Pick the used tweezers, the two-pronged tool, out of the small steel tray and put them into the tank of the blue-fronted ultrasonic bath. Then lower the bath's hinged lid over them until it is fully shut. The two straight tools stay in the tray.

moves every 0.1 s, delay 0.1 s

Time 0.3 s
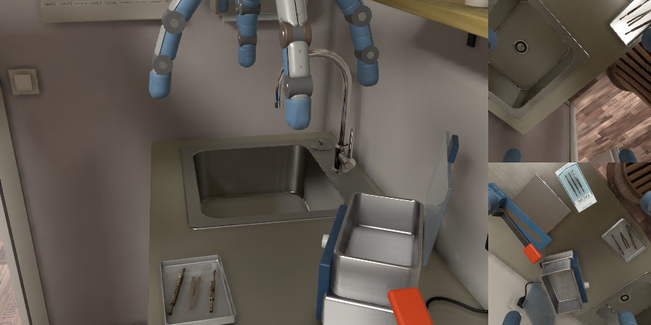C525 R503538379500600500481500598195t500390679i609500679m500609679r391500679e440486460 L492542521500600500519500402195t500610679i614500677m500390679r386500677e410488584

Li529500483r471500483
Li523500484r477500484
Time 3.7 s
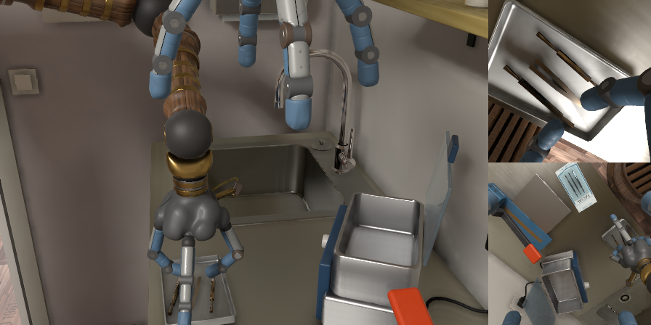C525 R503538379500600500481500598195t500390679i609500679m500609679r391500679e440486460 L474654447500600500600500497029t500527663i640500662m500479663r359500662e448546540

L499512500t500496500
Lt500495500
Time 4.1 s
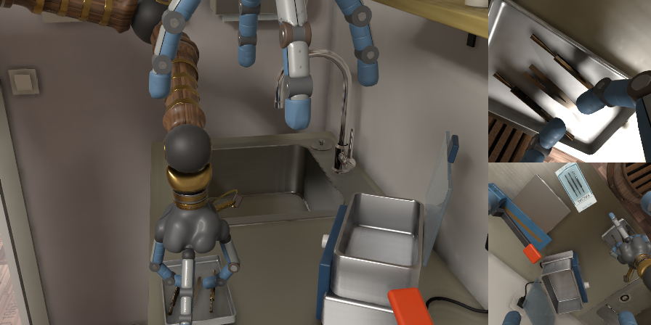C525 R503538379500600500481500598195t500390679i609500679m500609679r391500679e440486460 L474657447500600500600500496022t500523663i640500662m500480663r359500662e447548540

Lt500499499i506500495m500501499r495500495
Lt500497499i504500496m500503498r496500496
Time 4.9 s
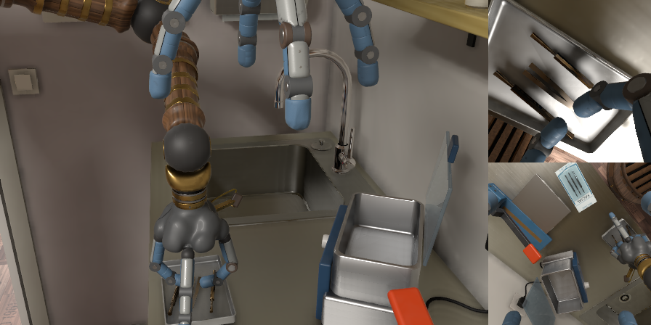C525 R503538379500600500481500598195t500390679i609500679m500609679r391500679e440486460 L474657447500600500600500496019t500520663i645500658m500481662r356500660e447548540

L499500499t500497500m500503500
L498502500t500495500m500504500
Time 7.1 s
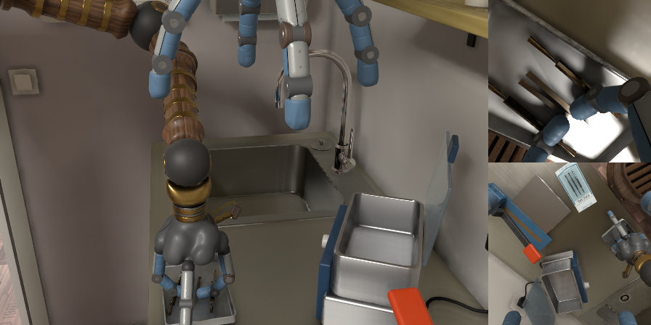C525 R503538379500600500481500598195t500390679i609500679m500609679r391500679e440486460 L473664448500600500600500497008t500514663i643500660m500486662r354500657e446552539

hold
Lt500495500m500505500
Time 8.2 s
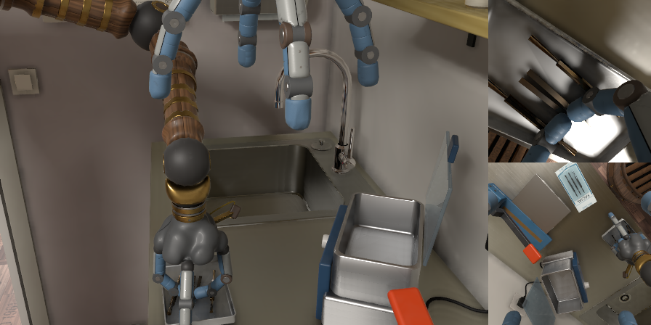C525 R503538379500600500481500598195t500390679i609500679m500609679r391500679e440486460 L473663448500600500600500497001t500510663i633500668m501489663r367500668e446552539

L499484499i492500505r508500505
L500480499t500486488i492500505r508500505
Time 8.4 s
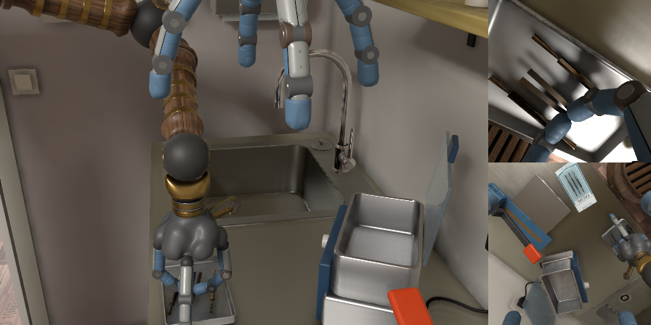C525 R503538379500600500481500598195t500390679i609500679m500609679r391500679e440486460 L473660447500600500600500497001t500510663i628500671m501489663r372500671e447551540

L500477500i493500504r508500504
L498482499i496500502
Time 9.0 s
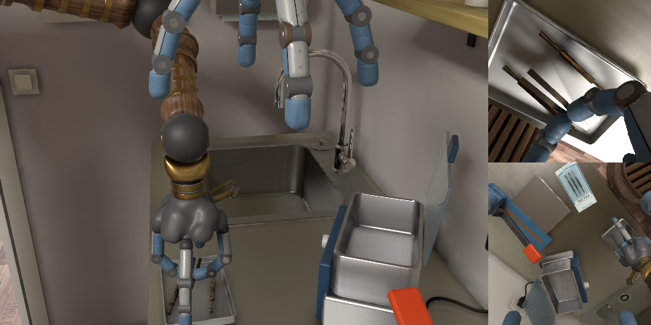C525 R503538379500600500481500598195t500390679i609500679m500609679r391500679e440486460 L473653447500600500600500497001t500510663i619500676m501489663r383500676e447546541

Li505500497r503500501
Lr513500505
Li505500496
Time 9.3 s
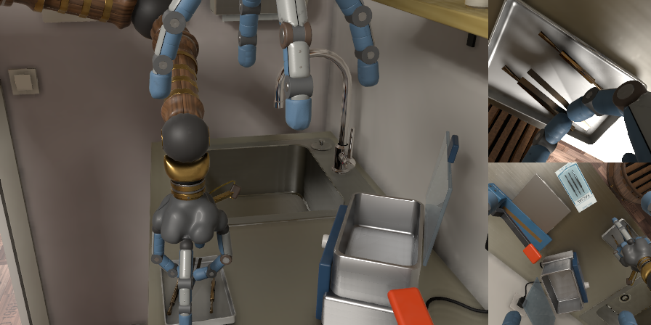C525 R503538379500600500481500598195t500390679i609500679m500609679r391500679e440486460 L473653447500600500600500497001t500510663i622500674m501489663r385500677e447546541

Li504500496r514500505
Li504500496r514500504
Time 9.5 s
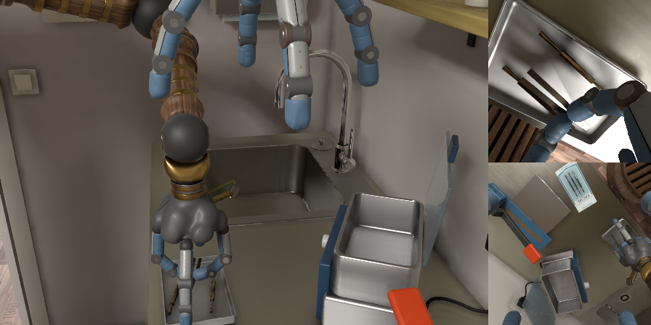C525 R503538379500600500481500598195t500390679i609500679m500609679r391500679e440486460 L473653447500600500600500497001t500510663i624500673m501489663r393500680e447546541

Li508500495r514500504
Li509500494r514500503
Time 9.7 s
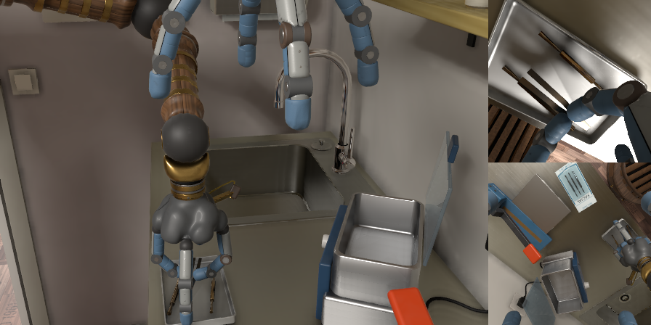C525 R503538379500600500481500598195t500390679i609500679m500609679r391500679e440486460 L473653447500600500600500497001t500510663i627500670m501489663r403500683e447546541

Li509500494r514500502
hold
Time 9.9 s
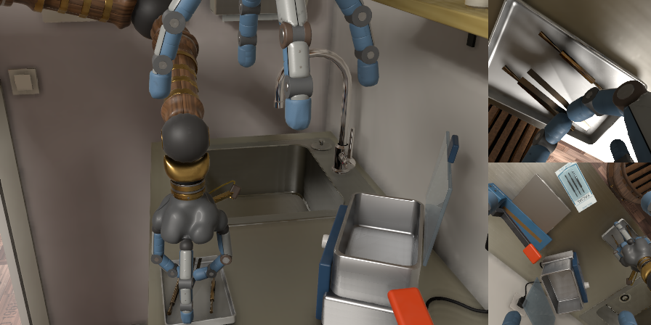C525 R503538379500600500481500598195t500390679i609500679m500609679r391500679e440486460 L473653447500600500600500497001t500510663i631500667m501489663r409500685e447546541

hold
L504492500499497499500i503500497r514500501
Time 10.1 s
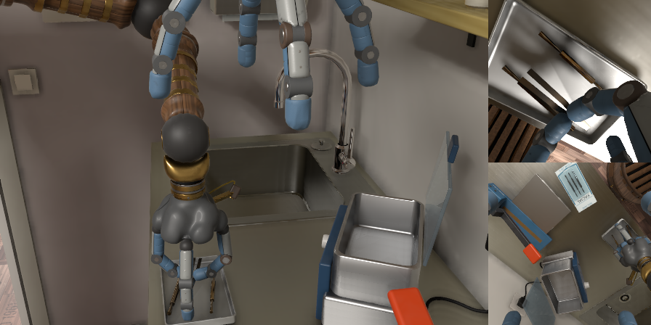C525 R503538379500600500481500598195t500390679i609500679m500609679r391500679e440486460 L473653447500600500600500497001t500510663i636500664m501489663r418500686e447546541

L510484501497494497500r514500501
L516476501495490496500r514500500
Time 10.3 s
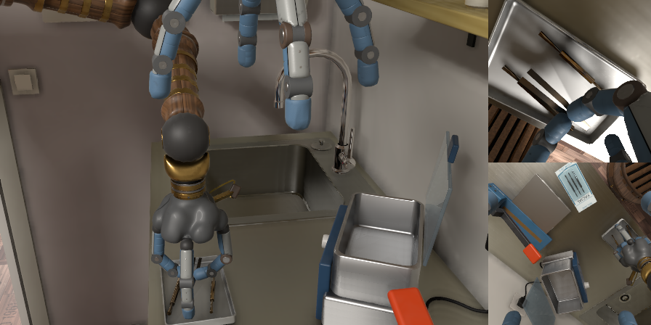C525 R503538379500600500481500598195t500390679i609500679m500609679r391500679e440486460 L474651447501600499600499499001t500510663i637500663m501489663r421500686e447545542

L520470501494487496500r513500500
L523466501493485495500r511500499
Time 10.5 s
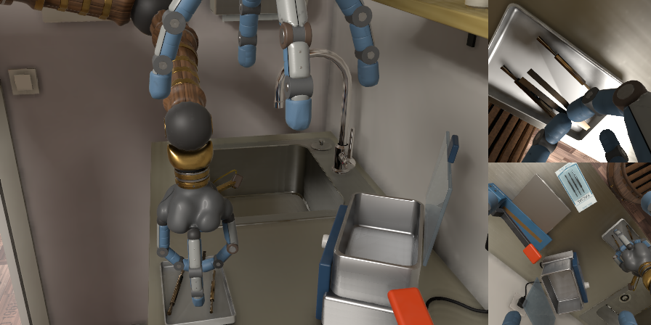C525 R503538379500600500481500598195t500390679i609500679m500609679r391500679e440486460 L479645448505600495600496509001t500510663i638500662m501489663r433500686e446543547

L525465501493484495500r509500499
L525465501493485495500
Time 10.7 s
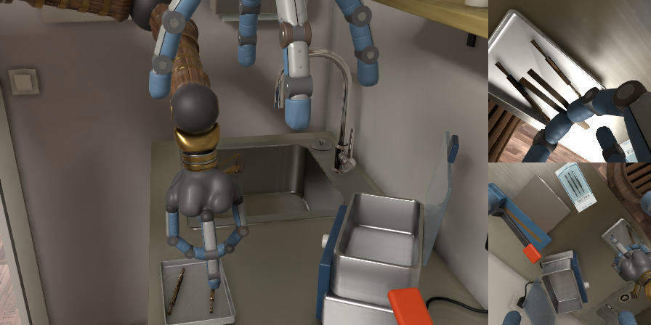C525 R503538379500600500481500598195t500390679i609500679m500609679r391500679e440486460 L484637448509599490598493521001t500510663i638500662m501489663r440500686e444541550

L524466501492485494500
L525468501492485494500
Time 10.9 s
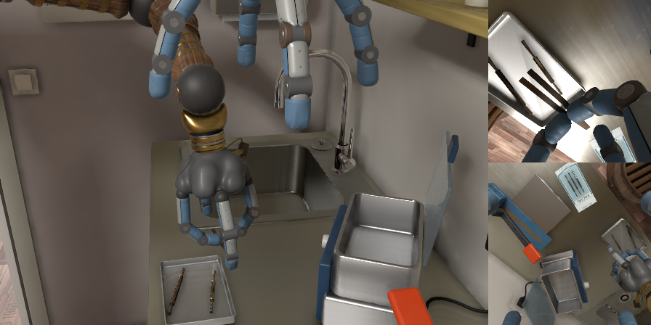C525 R503538379500600500481500598195t500390679i609500679m500609679r391500679e440486460 L489632448513598487595492530001t500510663i638500662m501489663r443500685e443540552

L527470501493485495500
L529472501493485495500
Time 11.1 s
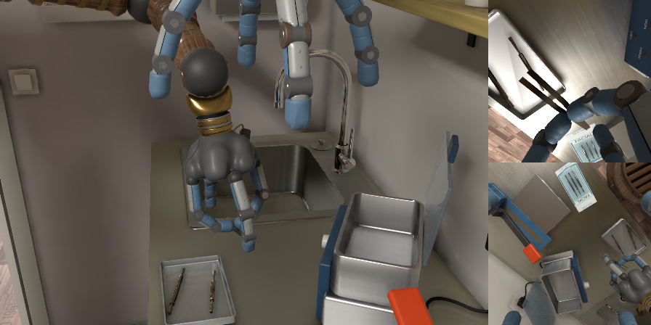C525 R503538379500600500481500598195t500390679i609500679m500609679r391500679e440486460 L496623448520596482589490544001t500510663i638500662m501489663r443500685e441539555

L531474501493484494500
L533478500492484494500
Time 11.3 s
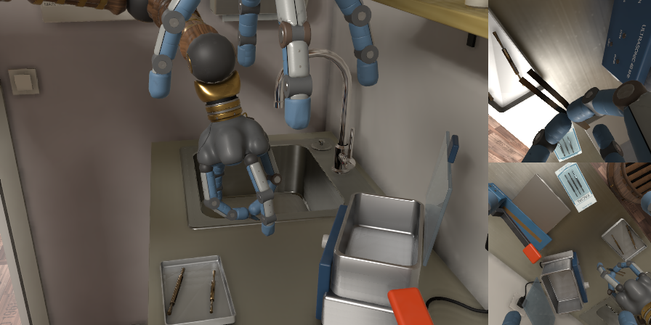C525 R503538379500600500481500598195t500390679i609500679m500609679r391500679e440486460 L501618448524595480585489552001t500510663i638500662m501489663r443500685e441538556

L535481500492485494500
L538485501493485494500
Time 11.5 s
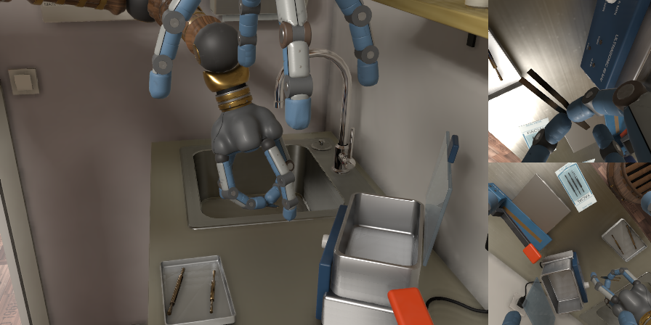C525 R503538379500600500481500598195t500390679i609500679m500609679r391500679e440486460 L511612449532592478575490565001t500510663i638500662m501489663r443500685e440540556

L541488501493485494500
L544492500493485494500
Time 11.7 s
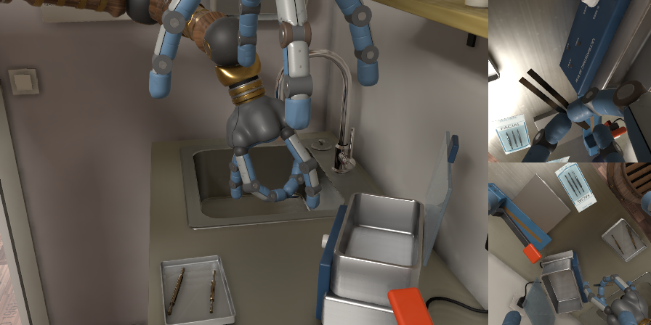C525 R503538379500600500481500598195t500390679i609500679m500609679r391500679e440486460 L518610449536590477569490572001t500510663i638500662m501489663r443500685e441540555

L547496501493485494500e507510485
L548500501493485494500e508511482
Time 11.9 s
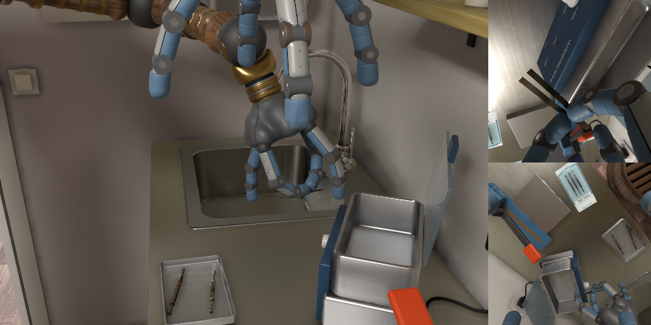C525 R503538379500600500481500598195t500390679i609500679m500609679r391500679e439486460 L531608449544587477558493581001t500510663i638500662m501489663r443500685e443543551

L548502501493485494500e508513480
L543503501494487494500e508512480
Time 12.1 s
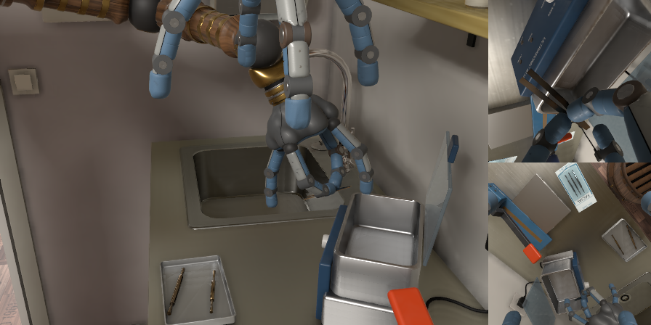C525 R503538379500600500481500598195t500390679i609500679m500609679r391500679e439486460 L542608450549584477548496588001t500510663i638500662m501489663r443500685e444546547

L536502501495489495500
L526501500497492496500
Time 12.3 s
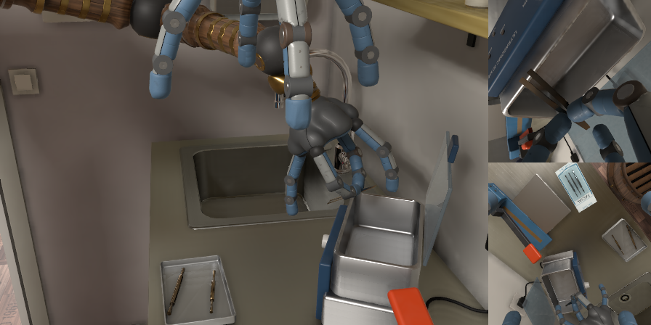C525 R503538379500600500481500598195t500390679i609500679m500609679r391500679e439486460 L552609450554581478539498592001t500510663i638500662m501489663r443500685e446547544

L517501499498495497500
L507500499499497498500
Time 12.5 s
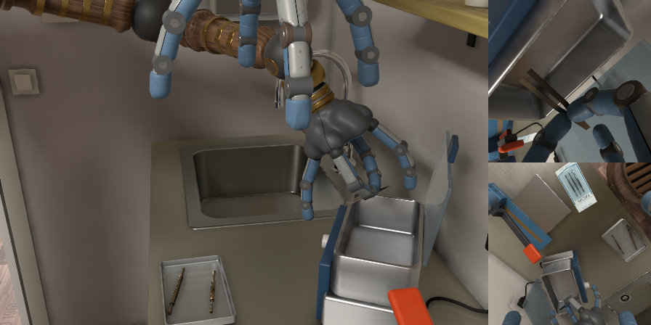C525 R503538379500600500481500598195t500390679i609500679m500609679r391500679e439486460 L557609450557580480534500594001t500510663i638500662m501489663r443500685e447549541

L501499500
hold
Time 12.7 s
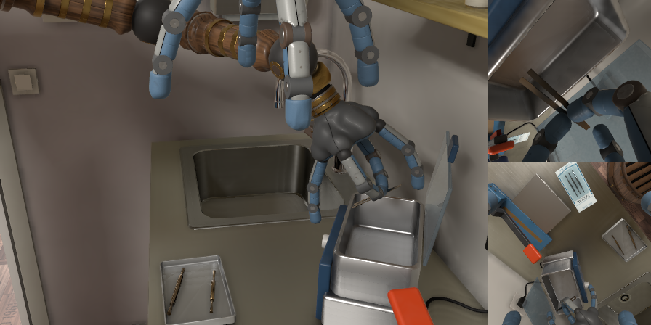C525 R503538379500600500481500598195t500390679i609500679m500609679r391500679e439486460 L558609450558579480533500595001t500510663i638500662m501489663r443500685e447549541

hold
L501509498r503500498
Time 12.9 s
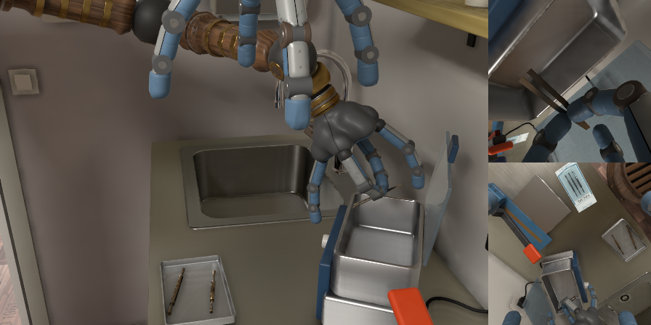C525 R503538379500600500481500598195t500390679i609500679m500609679r391500679e439486460 L558609450558579480533500595001t500510663i638500662m501489663r443500685e447549541

L503518498
L502526498r504500498
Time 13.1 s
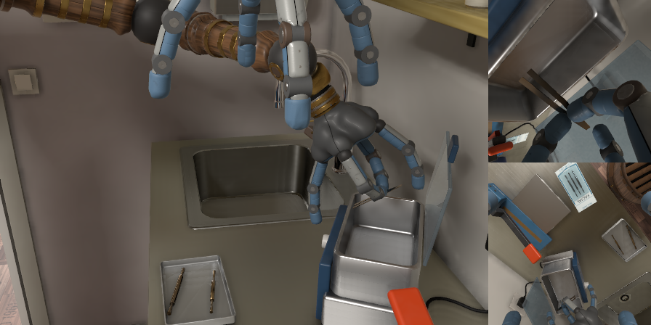C525 R503538379500600500481500598195t500390679i609500679m500609679r391500679e439486460 L559612450558579480533500594001t500510663i638500662m501489663r445500684e447551539

L501530498500500499500r504500498
L499531499r505500498e498515492
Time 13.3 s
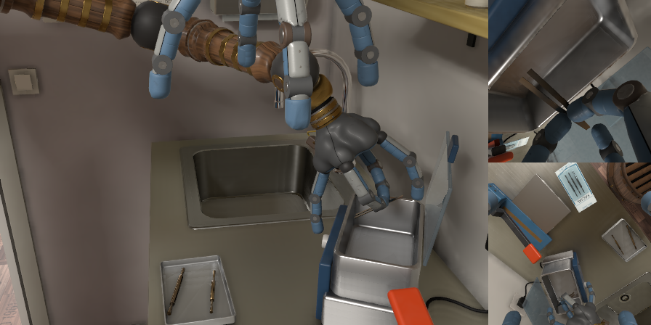C525 R503538379500600500481500598195t500390679i609500679m500609679r391500679e439486460 L560618450558579480533500594001t500510663i638500662m501489663r447500683e446555538

L497528500r504500498e498512493
L497522500
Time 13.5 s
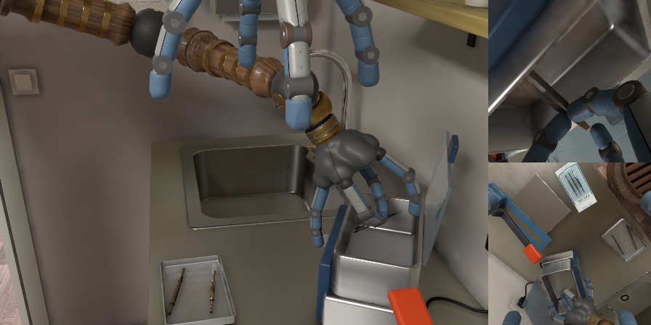C525 R503538379500600500481500598195t500390679i609500679m500609679r391500679e439486460 L560625450558579480533500594001t500510663i638500662m501489663r450500682e445557537

L498517500
L498513500
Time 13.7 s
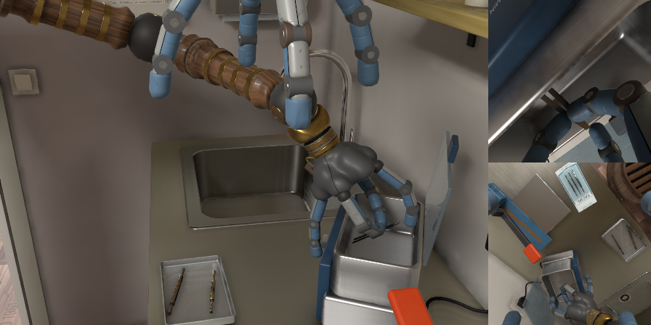C525 R503538379500600500481500598195t500390679i609500679m500609679r391500679e439486460 L560629450558579480533500594001t500510663i638500662m501489663r452500681e445558537

L499509500
L499508500
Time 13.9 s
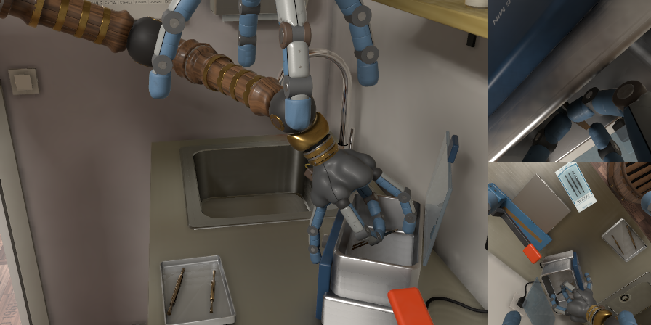C525 R503538379500600500481500598195t500390679i609500679m500609679r391500679e439486460 L559632450559579480533500594001t500510663i638500662m501489663r452500681e444560536

L498507499
hold
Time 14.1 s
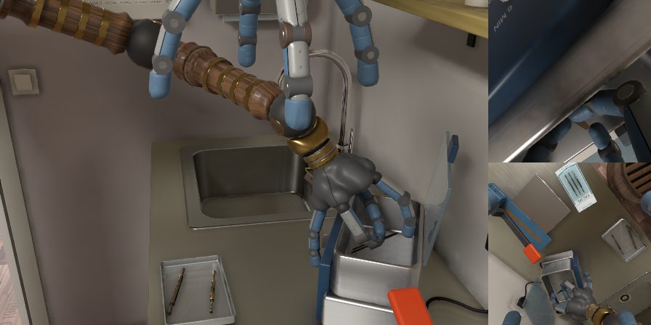C525 R503538379500600500481500598195t500390679i609500679m500609679r391500679e439486460 L560634450558579480533500595001t500510663i638500662m501489663r452500681e444562535

L499500499
hold
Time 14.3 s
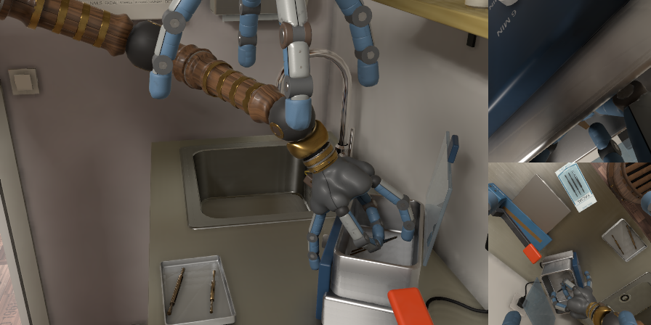C525 R503538379500600500481500598195t500390679i609500679m500609679r391500679e439486460 L559635450558579480533500594001t500510663i638500662m501489663r452500681e444562535

hold
Lt500501497m500498502r503500498
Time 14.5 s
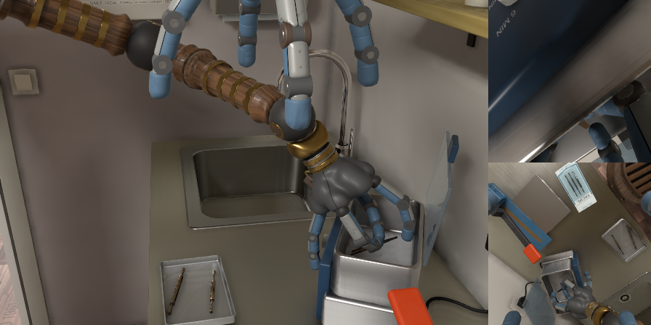C525 R503538379500600500481500598195t500390679i609500679m500609679r391500679e439486460 L560635450558579480533500594001t500510663i638500662m501489663r452500681e444562535

Lt500508499m500495500
Lt500509502
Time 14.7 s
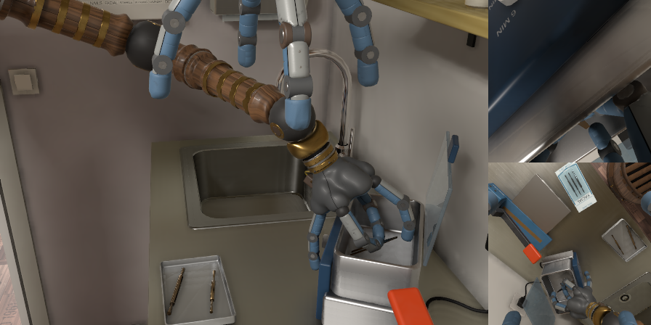C525 R503538379500600500481500598195t500390679i609500679m500609679r391500679e439486460 L560635450558579480533500595002t500510662i638500662m501489663r454500680e444562535

Lt500508501m499492504
Lt500508501m500489506
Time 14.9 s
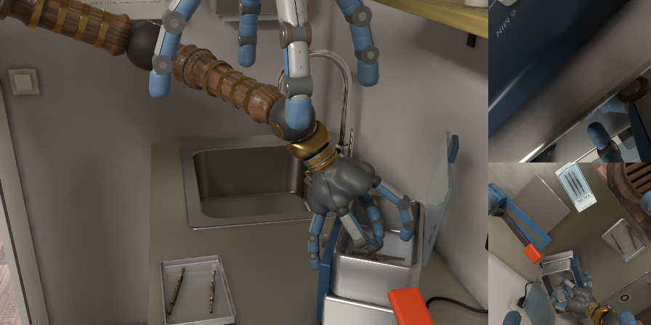C525 R503538379500600500481500598195t500390679i609500679m500609679r391500679e439486460 L560635450558579480533500595012t500518663i638500662m501485663r455500679e444562535

Lt500509501m500489506
Lt500510503m500489506
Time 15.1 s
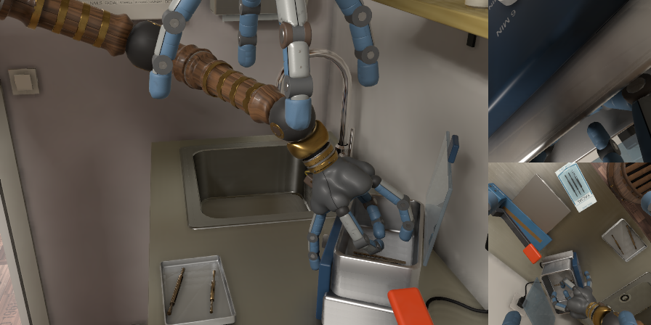C525 R503538379500600500481500598195t500390679i609500679m500609679r391500679e439486460 L560635450559579480533500595020t500520663i638500662m500481666r455500679e444562535

Lt500516507m500489505
Lt500517510m500488505
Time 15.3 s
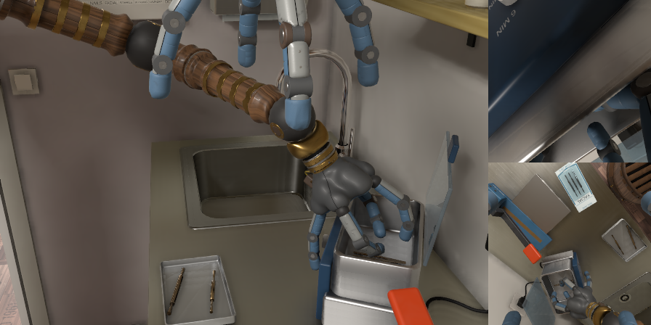C525 R503538379500600500481500598195t500390679i609500679m500609679r391500679e439486460 L560635450559579480533500595037t500529666i638500662m500472671r455500679e444562535

Lm500488505
Lt500509506m500488504
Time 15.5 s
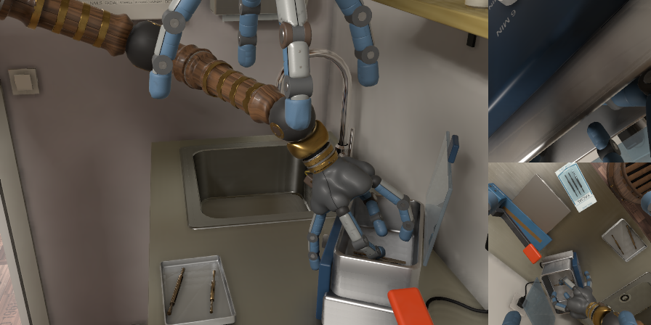C525 R503538379500600500481500598195t500390679i609500679m500609679r391500679e439486460 L560635450559579480533500595056t500540673i638500662m500465674r455500679e444562535

Lt500508505m500488504
L498497499m500491503
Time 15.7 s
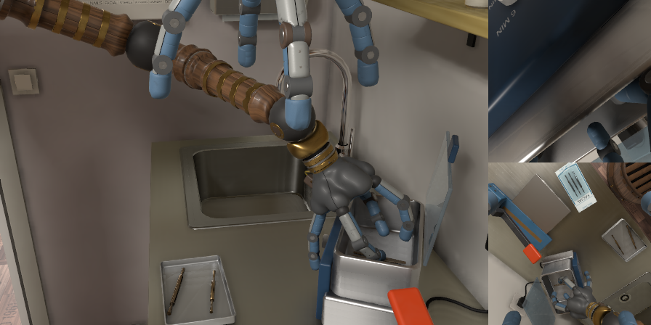C525 R503538379500600500481500598195t500390679i609500679m500609679r391500679e439486460 L560635450559579480533500595068t500545676i638500662m500458677r455500679e444562535

L498489499
L499478500
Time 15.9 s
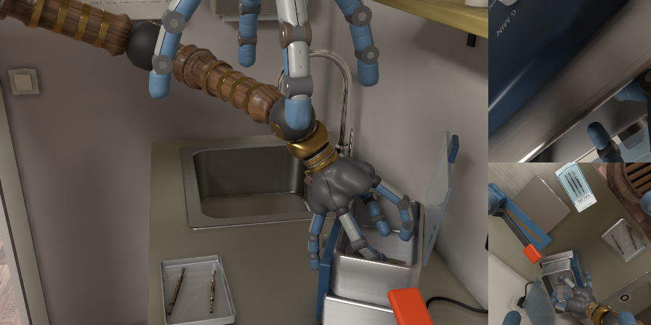C525 R503538379500600500481500598195t500390679i609500679m500609679r391500679e439486460 L559634450559579480533500594078t500550679i638500662m500452679r455500679e444561536

L499466500e506482505
L499456499e507477506
